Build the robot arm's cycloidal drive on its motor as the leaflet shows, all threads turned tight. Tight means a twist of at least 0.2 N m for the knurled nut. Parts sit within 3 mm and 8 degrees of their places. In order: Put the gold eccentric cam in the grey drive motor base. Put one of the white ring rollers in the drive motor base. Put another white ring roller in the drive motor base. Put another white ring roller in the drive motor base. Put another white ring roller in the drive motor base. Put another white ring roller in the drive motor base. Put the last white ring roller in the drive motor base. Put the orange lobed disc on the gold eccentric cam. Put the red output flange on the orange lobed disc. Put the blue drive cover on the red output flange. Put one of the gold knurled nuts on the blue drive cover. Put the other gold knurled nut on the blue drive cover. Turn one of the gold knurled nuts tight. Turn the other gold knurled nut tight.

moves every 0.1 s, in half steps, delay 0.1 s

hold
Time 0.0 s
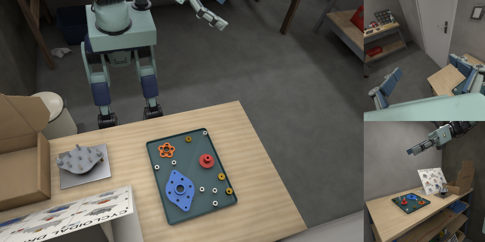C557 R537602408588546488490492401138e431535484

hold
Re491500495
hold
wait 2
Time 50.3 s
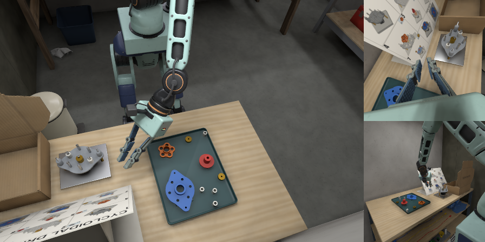C557 R475673322454573449426500567020e503555417

R607518486499494502500
R607518486500494500500
R608518485498494499500
R607518483497494500500
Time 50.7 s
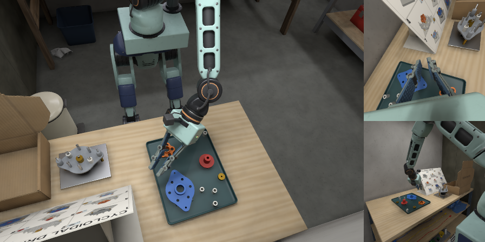C557 R499676318456573447423500564020e512561415

R608518485499492502500
R605518485499492502500
R602518485497494500500
R594520486497494500500
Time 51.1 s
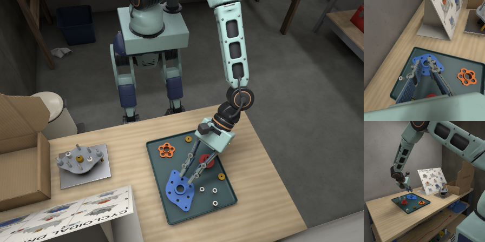C557 R522680315458572445420500561020e521570412

R567530489
R534538495
R513526498
R503508500
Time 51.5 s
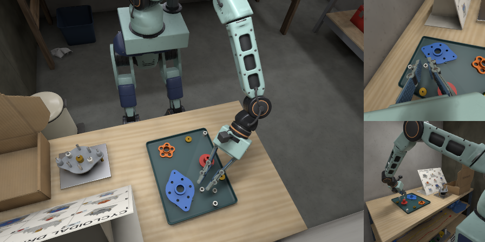C557 R535687313458571443419500559020e527580410

hold
hold
R495520493
R490538487
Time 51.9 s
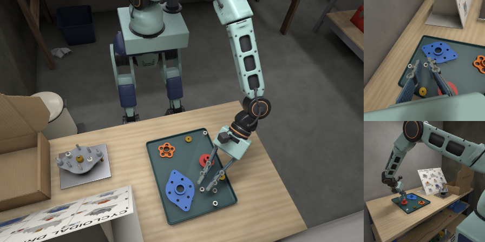C557 R535688313459571443419501559020e528580410

R492542488
R498532496
R499520502
R500512500500498500500
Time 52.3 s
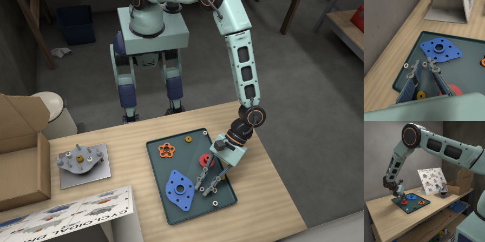C557 R534696311459571443419500559020e529586407

hold
hold
hold
R500500500500500500480
hold
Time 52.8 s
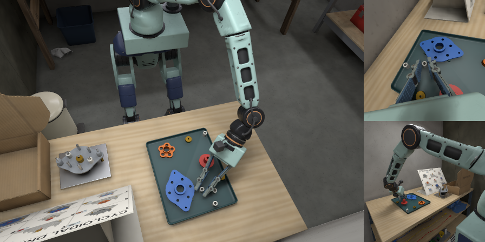C557 R533697311459571443419500558020e529587407

hold
hold
hold
hold
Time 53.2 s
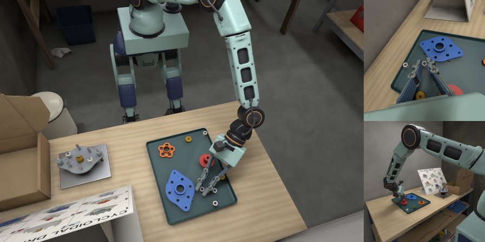C557 R533697311459571443419500558014e529587407

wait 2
R492468503
R479440506
R446442514500502500500
R412464519
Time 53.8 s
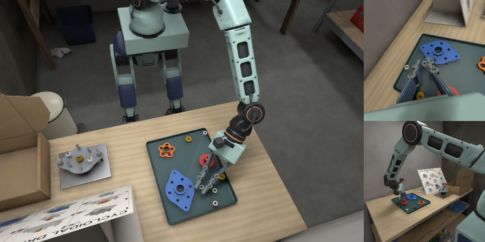C557 R532690312460571442418501558014e527581409

R398474523500504500500
R398474526
R398476526502504501500
R400476525
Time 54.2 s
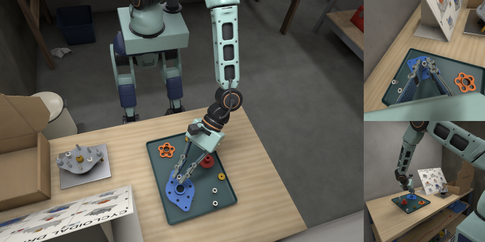C557 R511683317459571443420501559014e520569413

R400476525
R397476525500504500500
R397476525
R396476526502504501500
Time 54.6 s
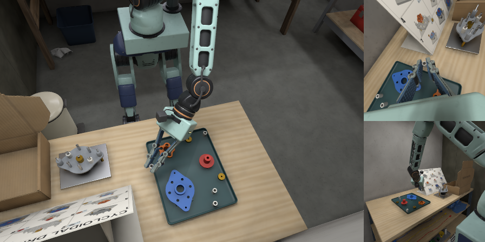C557 R489678323458571444421501561014e514560418

R398476526
R397476525500504500500
R397476525
R398476526499504502500
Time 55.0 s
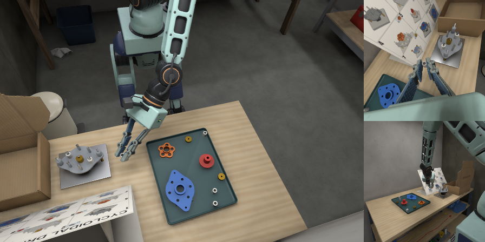C557 R466673328457571445422501562014e507554421

R398476526
R400478525502502501500
R401486523502504501500
R410498522
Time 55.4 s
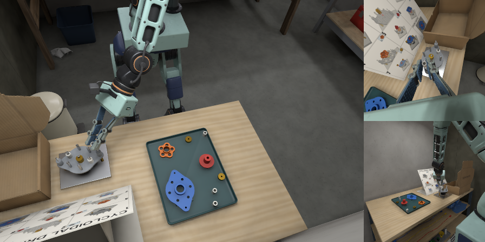C557 R444667334455571446423500564014e497549423

R443520514
R476536506
R494528500
R500510500
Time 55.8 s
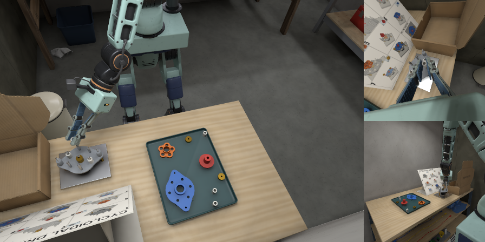C557 R431671337454571447424500565014e485548419

hold
hold
R501506498
R501512498
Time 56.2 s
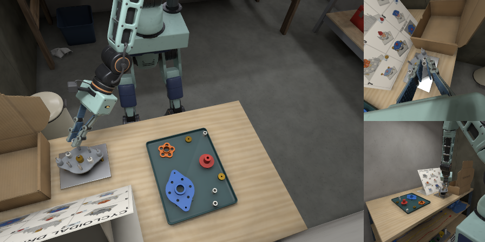C557 R431672337454571447424500565014e484549418

R501516498498500499500
R502518501
R500532503
R500554503
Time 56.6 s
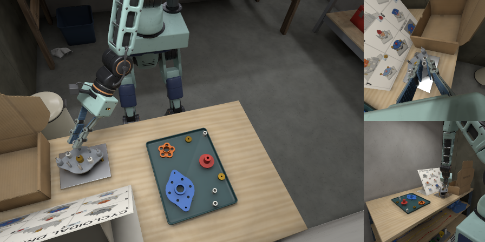C557 R431674337454570446424501565014e482550416

R500562503
R500534497
R500504500
hold
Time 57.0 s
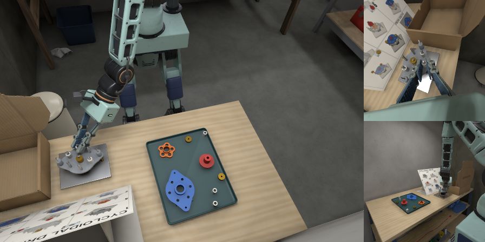C557 R431683338454571447424500565014e480554410

hold
hold
R500500500500500500510
R500500500500500500506
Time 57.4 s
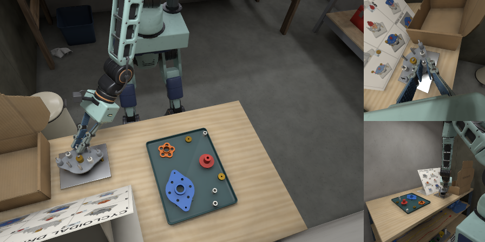C557 R431683338454571447424501565014e480554410

hold
hold
hold
hold
R501468498
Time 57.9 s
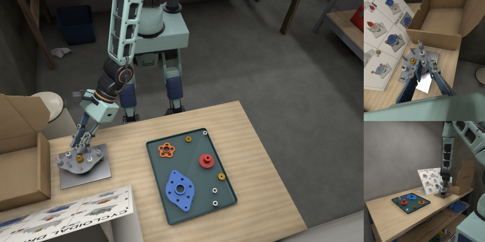C557 R431683338454571446424501565019e480554410

R508438497
R534432495502496501500
R561448487503494500500e560480547
R585474481501492498500e567496529
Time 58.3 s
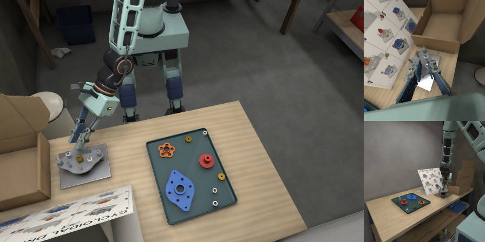C557 R434673337455571446423500564020e484549418

R603498478500488500500
R606512478502488501500
R607512476502488501500
R609512478501488498500
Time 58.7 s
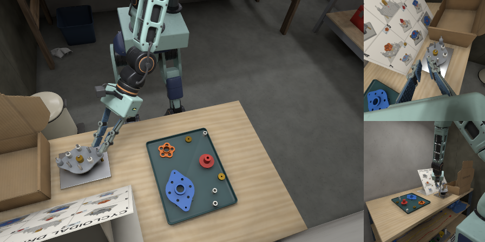C557 R455670332460572443418500558020e498549422

R607510476501488498500
R605510476501488498500
R606510478500488500500
R608510479500488500500
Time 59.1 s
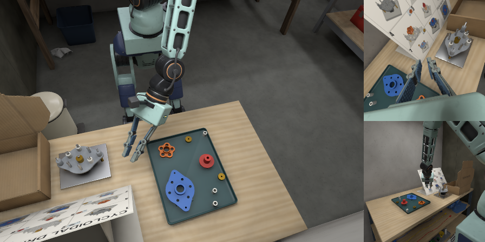C557 R478673327466573441413500550020e509553423

R606510478501488498500
R607510476501488498500
R607510476501488498500
R609512478501486498500
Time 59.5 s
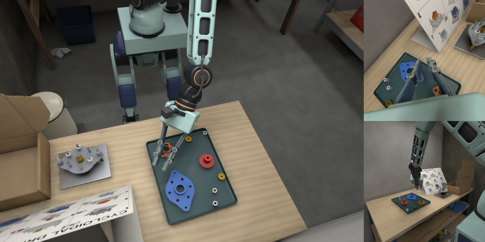C557 R502675322471573438409500542020e513557422

R607510476500486497500
R606510478500488497500
R607512476501488498500
R600520478501488498500
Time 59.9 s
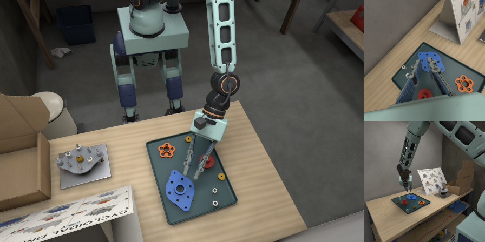C557 R525677317478574436406501534020e518562418

R588528481501488498500
R557538489
R524544494498496499500
R505530497
